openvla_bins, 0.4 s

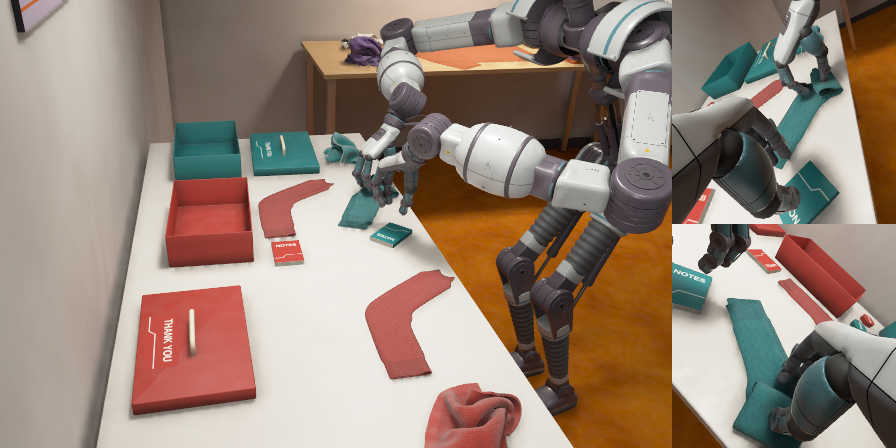R 120 -122 1824, 3 87 50, -87 26 -41, 34, tips 22 31 153, 30 85 155, 6 85 154. L 151 -54 1592, -3 88 47, 62 39 -68, 41, tips 21 -28 154, 30 -88 155, 6 -89 155. Base. Camera 789, 2 -88 -47

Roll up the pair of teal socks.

133 113 124 117 117 148 89 128 126 128 128 131 128 128 131 128 128 128 128 128 128 128 87 128 128 128 128 128 128 128 128 128 128 128 128
